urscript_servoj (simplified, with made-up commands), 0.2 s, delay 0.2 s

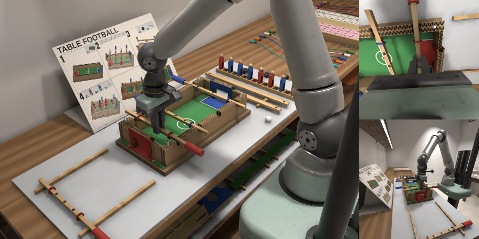R joints 13 22 36 117 -18 46 35, 455 132 95, 0 0 -100, 2 100 0, 9. Torso joints 430. Base. Camera -188 711 715, 57 -59 -57, -74 -67 -4
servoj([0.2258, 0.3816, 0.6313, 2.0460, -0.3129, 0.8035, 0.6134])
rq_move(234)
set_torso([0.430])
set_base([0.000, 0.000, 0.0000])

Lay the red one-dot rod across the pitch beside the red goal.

servoj([0.2109, 0.3995, 0.6177, 2.0575, -0.3300, 0.7758, 0.6305])
rq_move(255)
set_base([0.000, 0.000, 0.0001])
